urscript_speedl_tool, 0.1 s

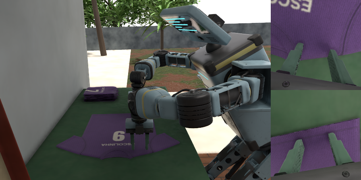R 4 514 1353, 1 100 1, 100 -1 0, 46. L 5 509 925, 0 100 1, 100 0 -1, 46. Base. Camera 539, -1 27 96, 100 3 0

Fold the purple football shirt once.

speedl(in_tool([0.000, 0.000, 0.011, 0.00, 0.00, 0.00]), a=5) # right
rq_move(148) # right
speedl(in_tool([0.000, 0.000, 0.011, 0.00, 0.00, 0.00]), a=5) # left
rq_move(148) # left
set_base([0.000, 0.000, 0.00])
